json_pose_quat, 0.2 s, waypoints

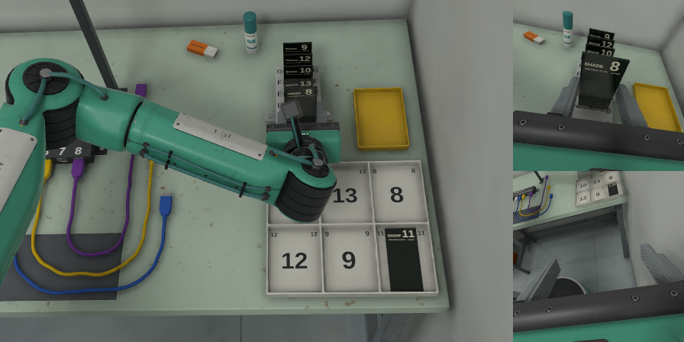R 587 -45 315, -8 83 -55, 99 3 -10, 110. L 472 744 112, 0 92 -40, 100 0 1, 50. Camera 450 145 960, -5 50 -87, 100 1 -6
{"right": {"position": [0.587, -0.045, 0.315], "rotation": [0.371, -0.628, -0.616, -0.297], "gripper": 0.110}, "left": {"position": [0.472, 0.744, 0.112], "rotation": [0.386, -0.590, -0.592, -0.391], "gripper": 0.050}}

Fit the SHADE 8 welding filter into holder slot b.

{"right": {"rotation": [0.371, -0.628, -0.616, -0.298]}, "left": {"position": [0.469, 0.746, 0.110], "rotation": [0.392, -0.585, -0.588, -0.397], "gripper": 0.041}}
